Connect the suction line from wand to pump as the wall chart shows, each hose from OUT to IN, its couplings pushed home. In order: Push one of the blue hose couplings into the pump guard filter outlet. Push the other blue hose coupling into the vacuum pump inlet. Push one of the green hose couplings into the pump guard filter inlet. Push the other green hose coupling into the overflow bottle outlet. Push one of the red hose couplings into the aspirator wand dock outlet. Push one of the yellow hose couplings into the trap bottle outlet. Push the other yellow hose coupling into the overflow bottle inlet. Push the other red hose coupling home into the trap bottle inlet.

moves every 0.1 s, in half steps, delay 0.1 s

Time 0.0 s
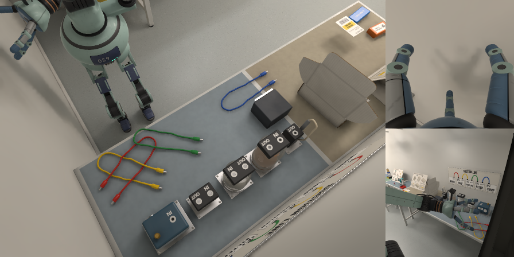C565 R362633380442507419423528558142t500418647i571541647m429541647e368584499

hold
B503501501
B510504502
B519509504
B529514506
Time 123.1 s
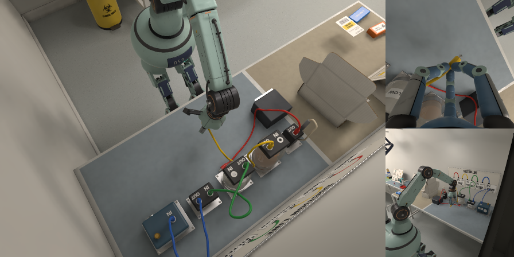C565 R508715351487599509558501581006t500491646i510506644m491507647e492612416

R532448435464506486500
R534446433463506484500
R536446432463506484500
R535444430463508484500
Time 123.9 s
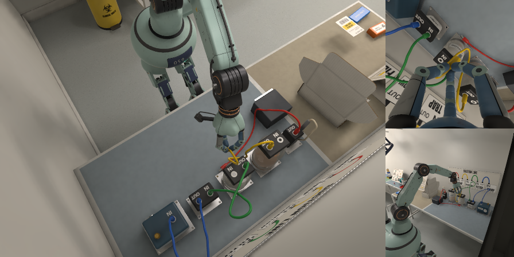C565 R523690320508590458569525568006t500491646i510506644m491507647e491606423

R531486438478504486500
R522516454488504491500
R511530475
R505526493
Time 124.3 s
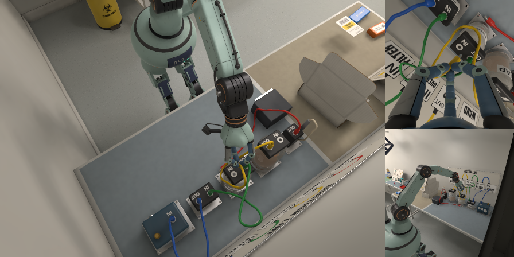C565 R529689307514583447573528562006t500491646i510506644m491507647e492610419

R500514500
hold
hold
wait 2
R494510501487500497500
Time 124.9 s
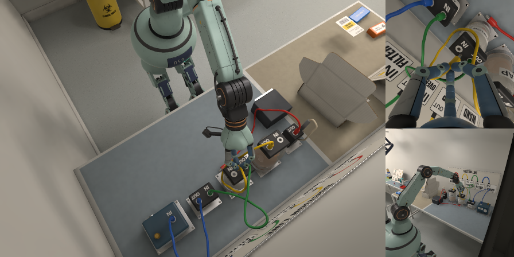C565 R530691307514583446573528562006t500491646i510506644m491507647e493611418

R488518503474500494500
R484518504470500493500
R486518503472500492500
R496516501482500494500
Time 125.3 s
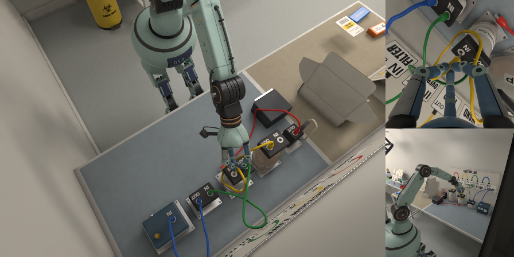C565 R528694307516574434574534557006t500491646i510506644m491507647e492608421

R506514499
R505512495500500500500
R503510495
R502510498
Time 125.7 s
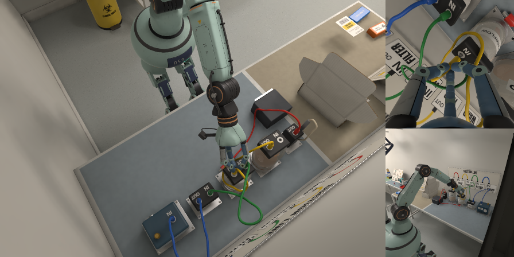C565 R528697306519568429575537555006t500491646i510506644m491507647e492608420

R500512500
hold
hold
hold
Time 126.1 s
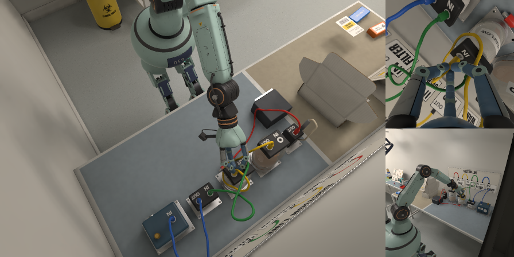C565 R528698306519568429575537555006t500490646i510505644m491507647e492609420

hold
hold
hold
R500512500
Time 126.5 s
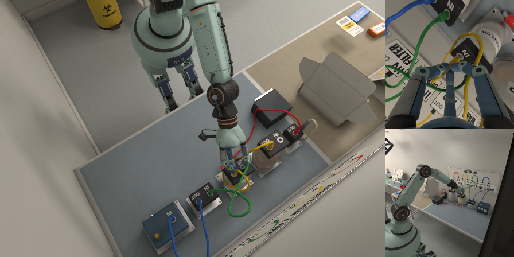C565 R528698306519568429575537555006t500490646i510506644m491507647e492609420

R500520500
R498524500
R498524498
R498528498
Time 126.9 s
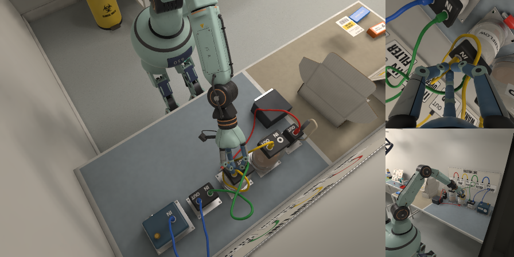C565 R528700306519568429575537555006t500490646i509505643m490505647e492610419

R500530500
R500530500m510497496
hold
hold
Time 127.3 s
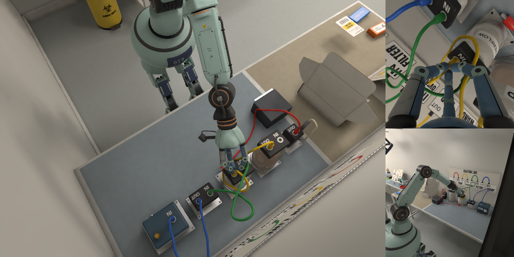C565 R528702307519567429575537555006t500489646i509505643m489503647e493611418

hold
R497510497t500506498i501501501m508498497
R497500497t500499499i505503502m501502498
R498496498t500491500i509505503m494506500
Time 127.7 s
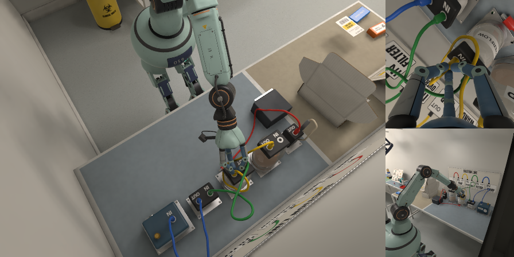C565 R528702307519567429575537555006t500489647i509506644m489504647e493611418

R500494498t500488500i510505503m491507500
R500488500t500488501m490507500
R501482504t500494500m491505500
R497472515t500498500i502501500m494504500
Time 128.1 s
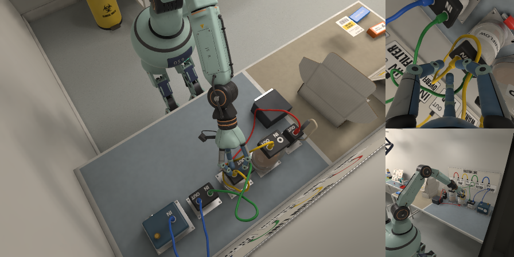C565 R528700306518568429575537555028t500478647i519511647m482511646e492610419

R491460531500498500500m496503500
R483442553498496498500
R475432571494494499500m501499500
R468436585494492499500m503498500
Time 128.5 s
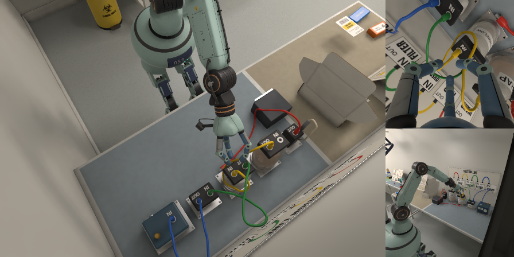C565 R525689315520567428574537556033t500477647i520511647m477514646e490603427

R465452590496492499500
R473478586498492500500
R483502580500492500500
R491520576502490502500
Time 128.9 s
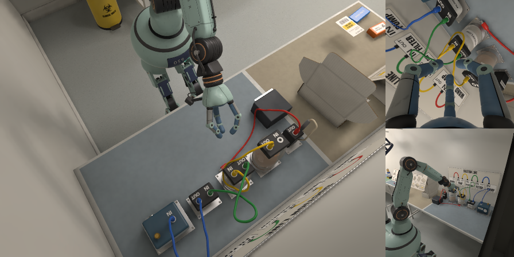C565 R519681333525564427571539559031t500477647i520511647m480512646e482591445

R501548576505486503500
R512576569509484504500t500505500i496498500m506496500
R523594546511484504500m508495500
R534600521511484502500t500505500i496498500m504498500
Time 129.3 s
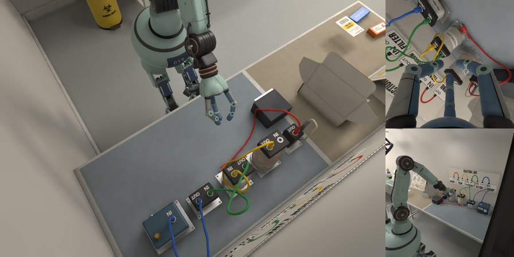C565 R519692348531567433564538567027t500479647i519511647m482511646e481589450

R538604497509484502500t500505500i496498500m504498500
R538600479506486501500t500505500i496498500m502499500
R539598466504488499500t500502499i497498499m503498499
R540590460500488500500t500501500i499499500m501499500
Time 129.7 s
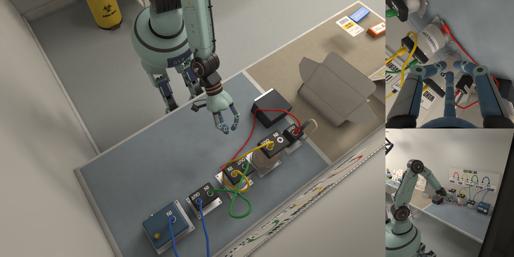C565 R528715346537571440556535576015t500485647i514508647m487508646e488598434

R538576459498492498500t500503499i497498499m503498499
R530560462498494498500t500507497i492495496m507496496
R518538471t500501500i499500500m500500501
R510520481t500498501i501501501
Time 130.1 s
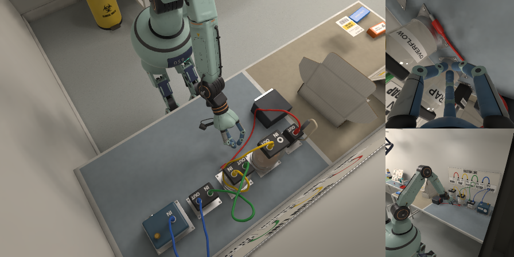C565 R535730338540571442551535579005t500489645i509505645m491505644e494611418

R506508492
R502502498m498501501
hold
hold
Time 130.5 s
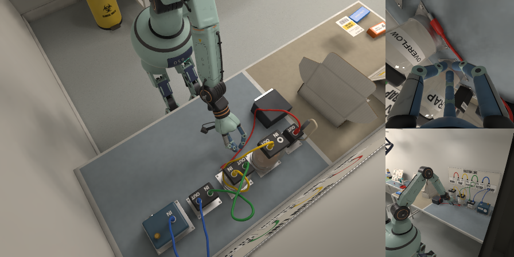C565 R536732336540571442551535579012t500486646i512507646m488507647e496614416

hold
R506514492
R512530483
R514538480
R512536481498502500500
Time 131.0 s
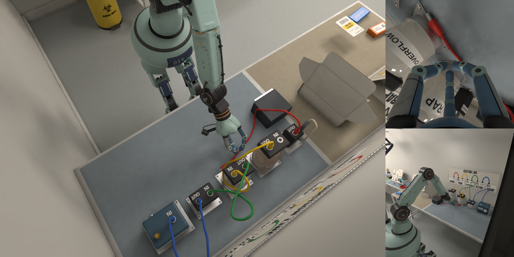C565 R538735335540571442551535579012t500486646i512507646m488507647e497617414

R509534488
R506530492
R502526498
R502526498i507504504
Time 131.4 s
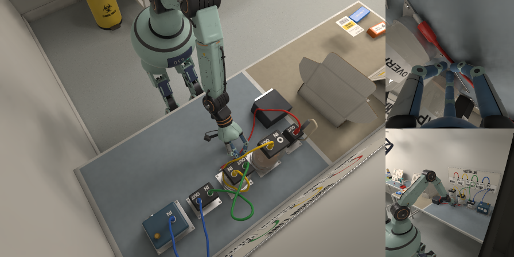C565 R540742332540570441552536578008t500486646i506504643m488507647e499623410

R502522498i511506506
R500516500i516509508
R491514512i519511509
R482514527i522512510
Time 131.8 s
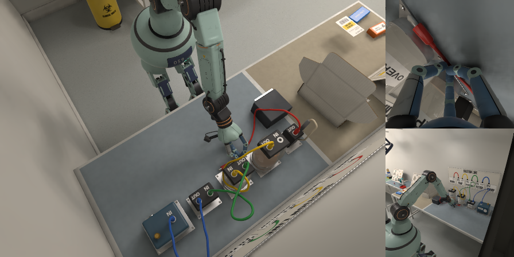C565 R539743332540570441552536578003t500486646i500500640m488507647e500624409

R476514536i525514511
R472514539502500500500i527515511
R472514539t500501500i530517511
R473514541i532518511
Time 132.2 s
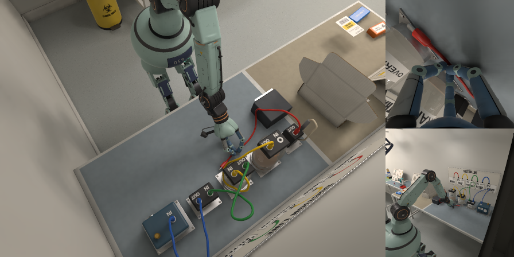C565 R536743337540570441552536578004t500485647i501500641m488507647e498622410

R473516541i533519511
R473516541i535520510
R472516539i537522510
R473516541i538523509
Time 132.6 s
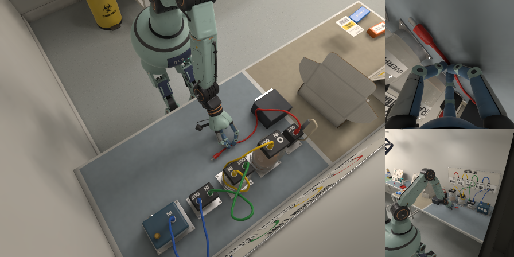C565 R531743345540570441552536578005t500486647i503501643m488507647e496619412

R473518541i540523509
R474516539t500495500i545526507m496502500
R483502524t500491500i549528505m492505500
R494484510i547527504
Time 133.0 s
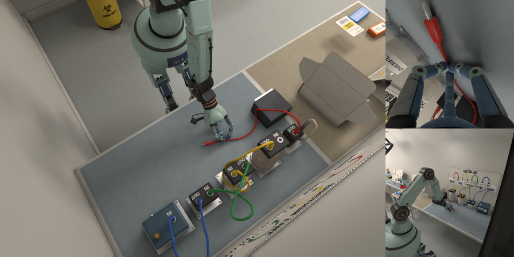C565 R526743352540570441552536578008t500486647i506503644m487507647e495616414

R498464502m495503500
R498450502i532518500
R498446502i520511500
R500452500i496498500
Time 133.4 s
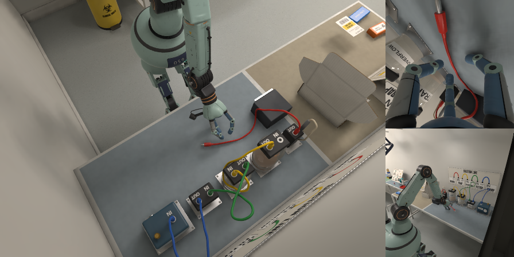C565 R525735353540571442551536578048t500477647i543525649m480511647e492609420

R500472500i476487499
Ri473484498
R500498498i479488498
hold
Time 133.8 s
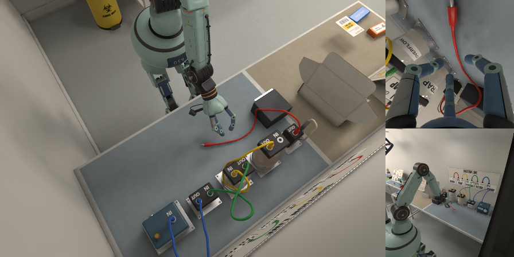C565 R525728353540571441552536578039t500477647i531518648m480511647e491605424

Ri495497499
hold
hold
hold
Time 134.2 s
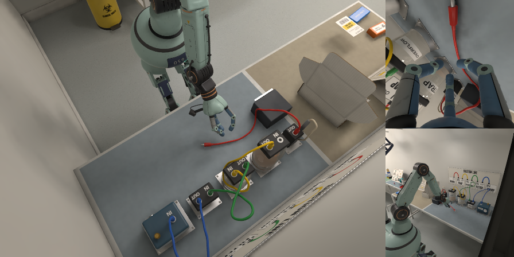C565 R525728353540571441552536578031t500477647i521512647m480511647e490605424

R491508490502502502500
R483516479507504503500
R487516480516512509500
R493508487526520515500
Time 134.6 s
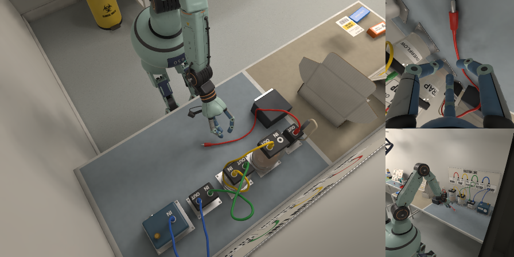C565 R523730351538572443552534578030t500477647i520512647m480511647e490606423

R498502492529526520500
R498502492528528522500
R498502492524530523500
R498502492522530524500
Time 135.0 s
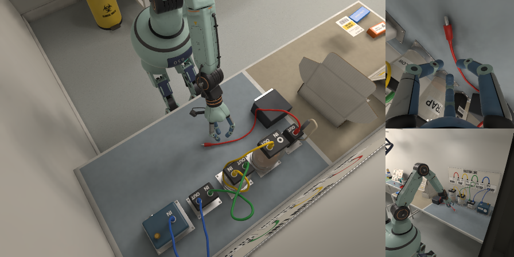C565 R522731349519586453562526574030t500477647i520512647m480511647e493606424

R498500490520532524500
R500502492516532525500
R499504494513532528500
R499502494511534528500
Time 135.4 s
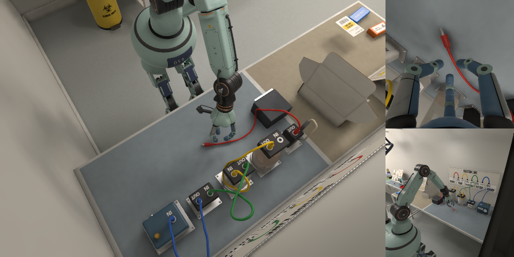C565 R521732347494594466574528561030t500477647i520512647m480511647e499610422

R498502492507534529500
R498504492503532530500
R498506492502528526500
R496508491499524521500
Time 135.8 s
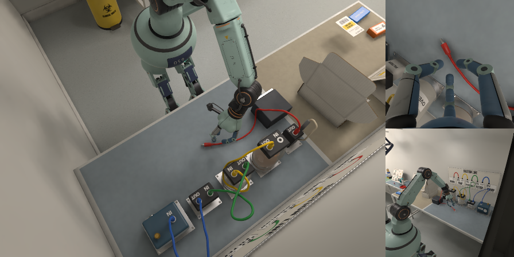C565 R520733346467591476580541544030t500477647i520512647m480511647e506619417

R491512488499514513500
R488512484
R491508488
hold
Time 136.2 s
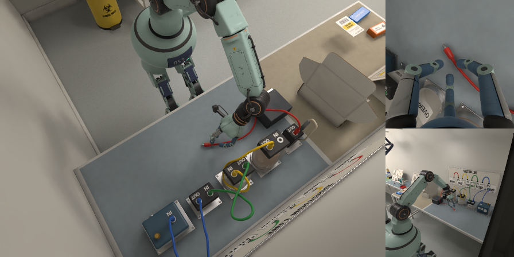C565 R518735344455587481580549534030t500477647i520512647m480511647e510626413

hold
R500500502
hold
hold
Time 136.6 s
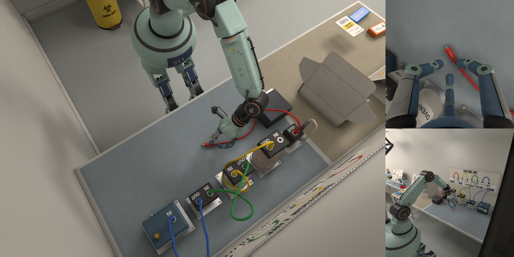C565 R517735343455587481580549535030t500477647i520512647m480511647e510627413

hold
R486516501497500507500
R474530504494500512500
R478530503496500509500
R488522501t500505500i495498500m505497500
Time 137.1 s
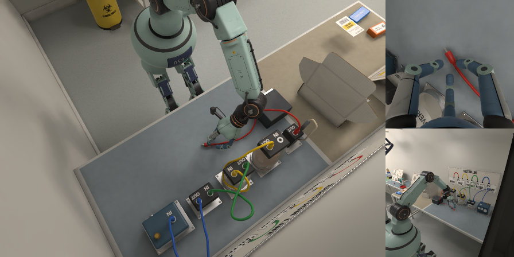C565 R515738344452585479578553534030t500477647i520512647m480511647e510628412

R494518501
R498514500t500505500i495497500m505497500
R500510500t500505500i495497500m505497500
R502508500t500505500i496497500m505497500
